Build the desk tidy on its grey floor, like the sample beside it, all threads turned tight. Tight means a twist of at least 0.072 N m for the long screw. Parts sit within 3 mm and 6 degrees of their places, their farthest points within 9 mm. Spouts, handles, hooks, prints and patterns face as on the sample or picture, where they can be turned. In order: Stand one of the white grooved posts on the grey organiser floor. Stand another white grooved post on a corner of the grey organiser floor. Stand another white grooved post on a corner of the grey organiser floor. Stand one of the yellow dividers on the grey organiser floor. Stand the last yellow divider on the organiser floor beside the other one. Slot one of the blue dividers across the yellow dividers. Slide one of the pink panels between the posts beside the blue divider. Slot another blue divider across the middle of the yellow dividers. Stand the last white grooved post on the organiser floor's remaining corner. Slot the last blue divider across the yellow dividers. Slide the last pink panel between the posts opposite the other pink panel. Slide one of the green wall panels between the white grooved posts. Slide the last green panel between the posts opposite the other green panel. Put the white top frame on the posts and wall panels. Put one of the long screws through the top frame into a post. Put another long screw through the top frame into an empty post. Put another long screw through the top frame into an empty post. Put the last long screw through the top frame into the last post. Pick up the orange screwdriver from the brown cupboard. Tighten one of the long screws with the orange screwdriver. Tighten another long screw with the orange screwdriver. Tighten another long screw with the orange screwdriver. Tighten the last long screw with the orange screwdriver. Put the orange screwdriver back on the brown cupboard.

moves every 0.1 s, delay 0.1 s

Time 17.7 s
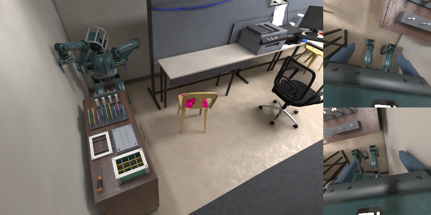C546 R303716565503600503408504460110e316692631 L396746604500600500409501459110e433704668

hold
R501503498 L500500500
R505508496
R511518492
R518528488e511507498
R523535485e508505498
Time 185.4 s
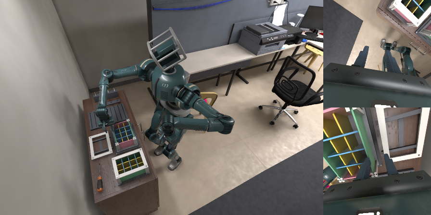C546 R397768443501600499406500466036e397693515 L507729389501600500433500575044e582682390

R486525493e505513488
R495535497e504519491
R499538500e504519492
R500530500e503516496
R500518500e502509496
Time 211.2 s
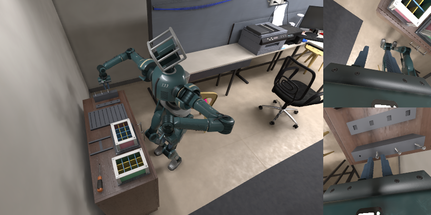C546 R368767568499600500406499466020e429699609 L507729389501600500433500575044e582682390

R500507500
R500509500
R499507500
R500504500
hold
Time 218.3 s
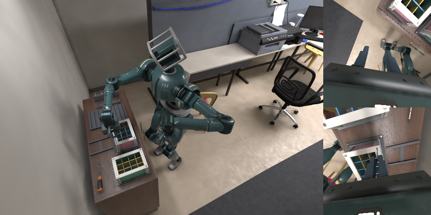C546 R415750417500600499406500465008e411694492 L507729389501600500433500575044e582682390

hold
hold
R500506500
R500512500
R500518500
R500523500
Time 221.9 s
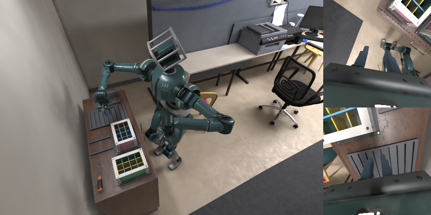C546 R388761481499600499406499466020e393696552 L507729389501600500433500575044e582682391

R477500549
R477500549
R478500548
R478500548
R478500548
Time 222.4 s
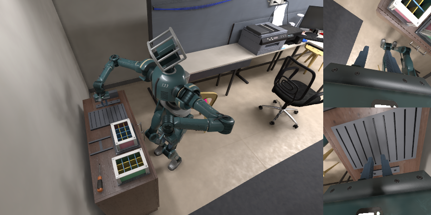C546 R376762508499600499406499466020e399698576 L507729389501600500433500575044e582682390

R478500548
R478500548
R478500548
R478500548
R477500549
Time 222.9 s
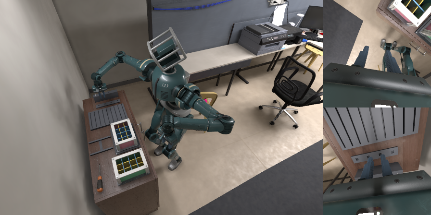C546 R365761535499600499406499466020e410698592 L507729389501600500433500575044e582682390

R477501549
R479502546
R480505543
R485509532
R492513518
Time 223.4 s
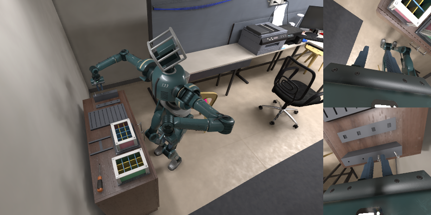C546 R355763560499600500406499466020e417698600 L507729389501600500433500575044e582682390

R497511507
R499505501
hold
hold
R500500500
hold
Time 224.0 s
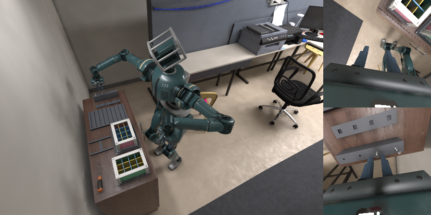C546 R354766563499600500406499466020e417698600 L507729389501600500433500575044e582682390

hold
R500501500
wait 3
R500504500
R500507500
R500509500
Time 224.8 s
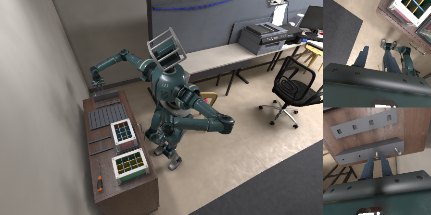C546 R354768563499600500406499466020e417698600 L507729389501600500433500575044e582682390

R500508499
R500505499
hold
hold
R500500500500500500480
hold
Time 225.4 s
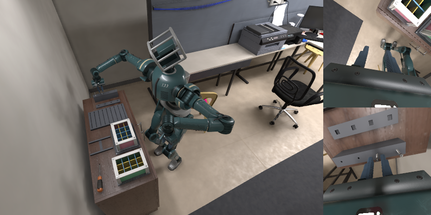C546 R354770563499600500406499466020e416698599 L507729389501600500433500575044e582682390

hold
hold
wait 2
R500499500
R500492500
R500483500
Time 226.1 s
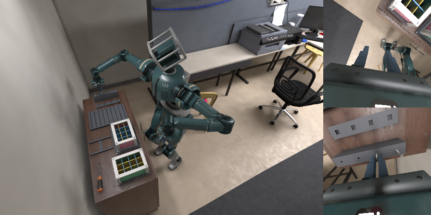C546 R354770563499600500406499466008e416698599 L507729389501600500433500575044e582682390

R501469500
R501457500
R504451496
R509452490
R518461480
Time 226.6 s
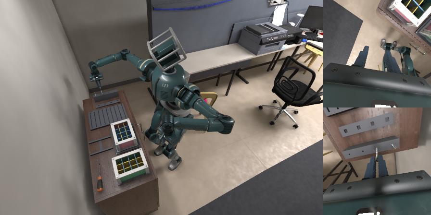C546 R355752562499600500406499466008e418697601 L507729389501600500433500574044e582682390

R527472470
R533484462
R535493460
R536498459
R536500459
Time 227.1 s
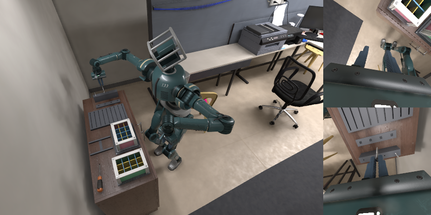C546 R368739545499600500406499466008e417697600 L507729389501600500433500575044e582682390

R536501459
R536500459e485496484 Le500500501
R536500460
R536499460
R537501460
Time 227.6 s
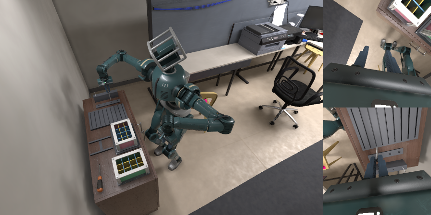C546 R387739522499600499406499466008e410695592 L507729389501600500433500575044e582682390

R536500459e479492466
R536500459e479491461
R536500460e481490457
R536501460
R535500460
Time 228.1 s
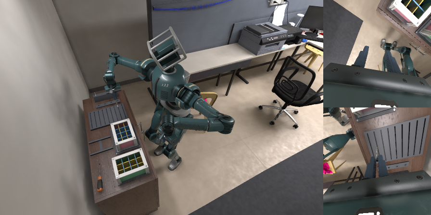C546 R406739499500600499406499466008e398691573 L507730389501600500433500574044e582682390

R536500459
R535501460
R531506465
R525511472
R514514484
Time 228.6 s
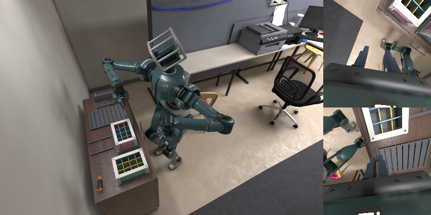C546 R425740477500600499406500466008e393688545 L507729389501600500433500575044e582682390

R505514495e500503493
R500509500
hold
R500501500
hold
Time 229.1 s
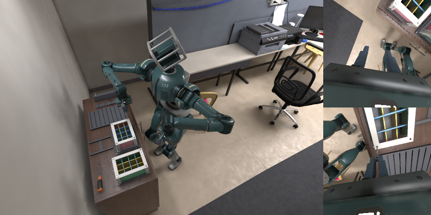C546 R428745473500600499406500466008e392690539 L507729389501600500433500575044e582682390

hold
R500501499
R501503498501500501500
R501505499
R500505500
R500505500
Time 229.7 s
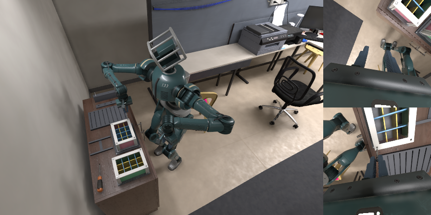C546 R428747472499600500406499466008e393690537 L507730389501600500433500574044e582682390

R500506500
R500506500
R500505500
hold
R500501500
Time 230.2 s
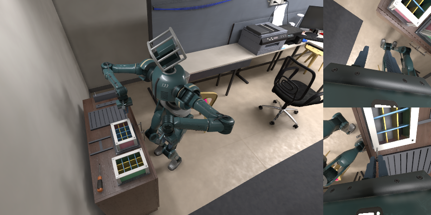C546 R428750472499600500406499466008e392692537 L507729389501600500433500575044e582682390

hold
hold
R500505500
R500511500
R500518500
R500522500
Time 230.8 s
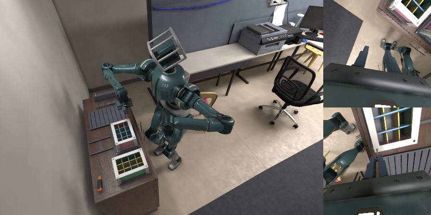C546 R428753473499600500406499466008e392693537 L507729389501600500433500575044e582682390

R500524500
R500525500
R500524500
R500522500
R500516500
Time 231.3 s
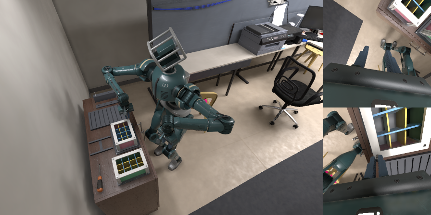C546 R428766473499600500406499466008e392700536 L507729389501600500433500575044e582682390

R500510500
R500504500
hold
hold
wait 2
R499499500
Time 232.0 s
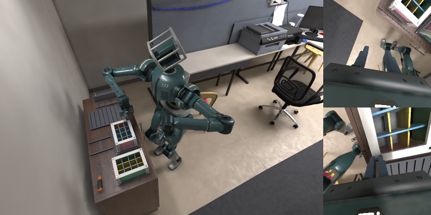C546 R428770473499600500406499466008e392703536 L507729389501600500433500575044e582682390

Re500497500
hold
hold
hold
hold
R500500500500500500510
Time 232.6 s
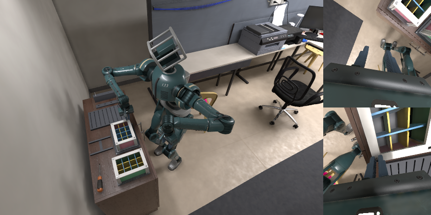C546 R428770473499600500406499466008e392702536 L507730389501600500433500575044e582682390

R500500500500500500508
hold
hold
R500496500
R500489501
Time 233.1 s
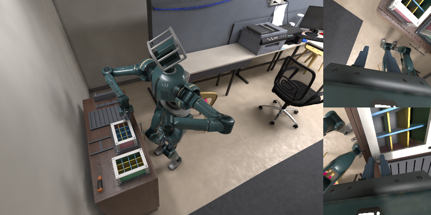C546 R428770473499600500406499466016e392702536 L507729389501600500433500575044e582682390

R494484506
R484481514
R473484523500500499504
R465491531
R462498535
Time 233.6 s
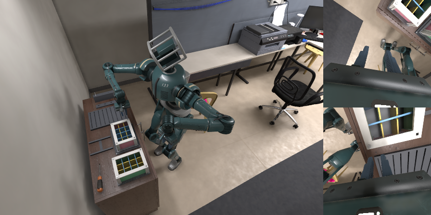C546 R420762480500600500406500466020e392698546 L507729389501600500433500575044e582682390

R461500535e508497550
R460500535e511497546
R460500535e513499543
R461500535e515501539
R460500535e515501534
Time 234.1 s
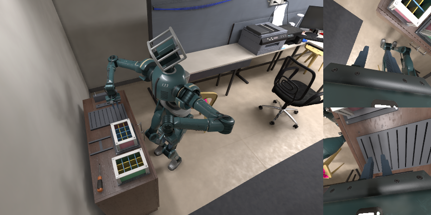C546 R401762499500600500406500466020e398697572 L507730389501600500433500575044e582682390

R460500535e516501530
R460500535e515500526
R461500535
R460500535
R460501535
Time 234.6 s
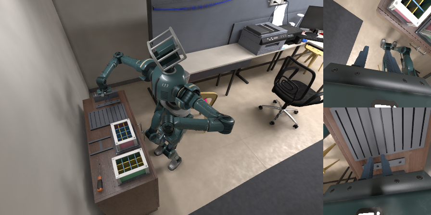C546 R378762521500600500406500466020e406697588 L507729389501600500433500575044e582682390

R460500535
R461500535
R461500535
R460500535
R460500534
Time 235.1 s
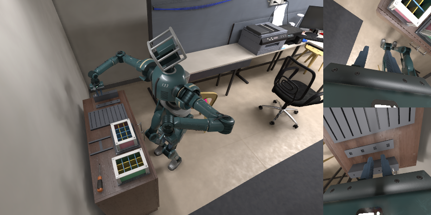C546 R357762541500600500406500466020e410698592 L507729389501600500433500575044e582682390

R462502533499500500500
R465506531
R473510524
R485512512
R494511504501500501500
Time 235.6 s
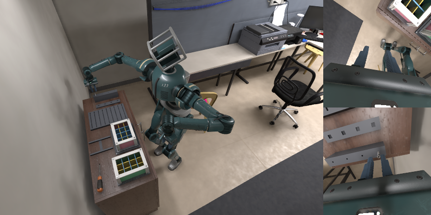C546 R340764558500600499406500466020e407699589 L507729389501600500433500575044e582682390

hold
hold
hold
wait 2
R501501499
hold
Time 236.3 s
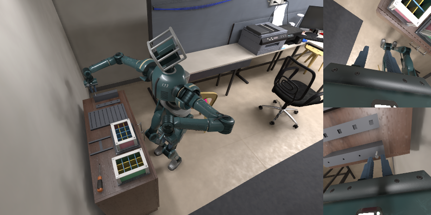C546 R340767558499600500406499466020e407699588 L507729389501600500433500575044e582682390

hold
hold
R500503501
R500506501
R500507500
R499507500
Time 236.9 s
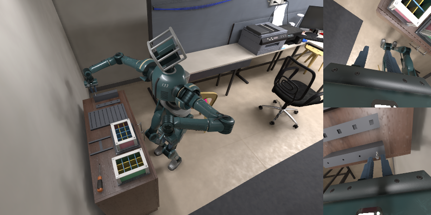C546 R340768558499600500406499466020e407699588 L507729389501600500433500575044e582682390

R500505500
hold
hold
R500500500500500500480
hold
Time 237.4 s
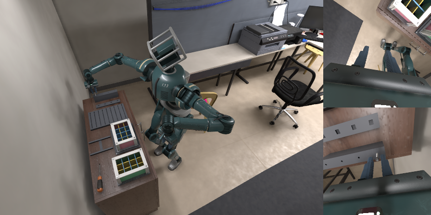C546 R340770558499600500406499466020e406700588 L507729389501600500433500575044e582682390

hold
hold
R500498500
R500493500
R500484500
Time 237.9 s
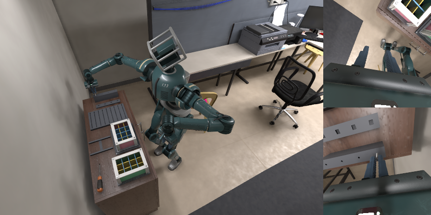C546 R340770558499600500406499466008e406700588 L507729389501600500433500575044e582682390

R500470500
R500458499e502490503 Le500501500
R502452497
R506452491
R514461480
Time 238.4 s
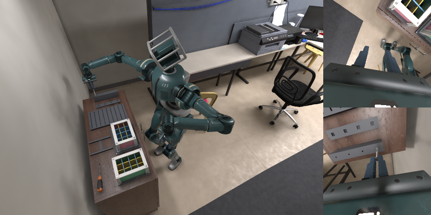C546 R340753557499600500406499466008e407696589 L507729389501600500433500575044e582682390

R521471468
R526483460
R528492457
R529498455
R529500455
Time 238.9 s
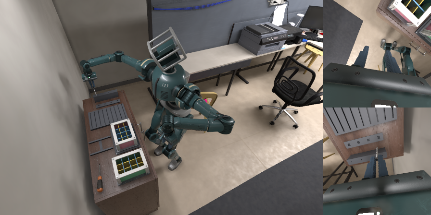C546 R351739540499600500406499466008e406695588 L507729389501600500433500574044e582682390

R529500455e491494484
R529500456
R529500456
R530501456
R529500456
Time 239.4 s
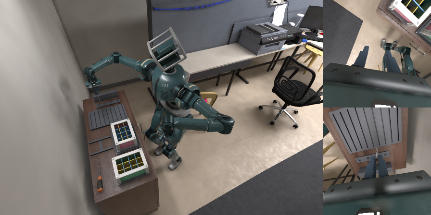C546 R366739515499600499406499466008e401693579 L507729389501600500433500575044e582682390

R528499456
R529500456e489494467
R529501456e490493463
R528500456e492492463
R529499455
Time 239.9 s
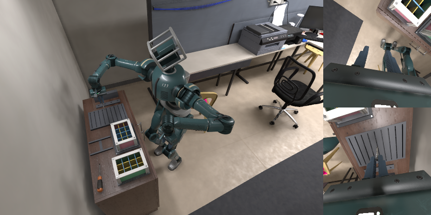C546 R381739490500600499406500466008e395690563 L507729389501600500433500575044e582682390

R529500456500500500500
R528502457
R524506463
R519511471
R511514483
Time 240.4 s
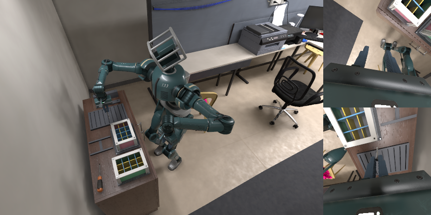C546 R395740466500600500406500466008e393688540 L507729389501600500433500575044e582682390

R503514494
R500510500
hold
hold
hold
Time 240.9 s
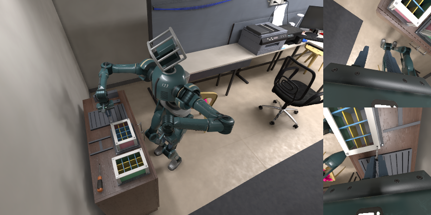C546 R398746462500600499406500466008e393691536 L507729389501600500433500575044e582682390

hold
hold
R500499501
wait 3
R499501499
R499502499499500499500
R500504499
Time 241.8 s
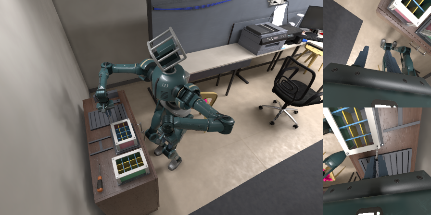C546 R397745462500600499406500466008e393691536 L507729389501600500433500575044e582682390

R500505500
R500506500
R500506500e500499501
R500506500
R500505500
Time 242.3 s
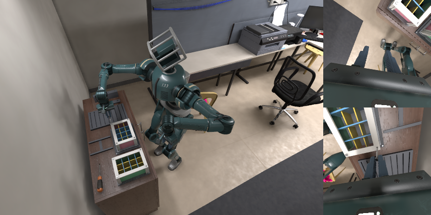C546 R397748462501600498406500466008e392692536 L507730389501600500433500575044e582682390

R500504500
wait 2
R500500500
hold
R500503500
R500508500
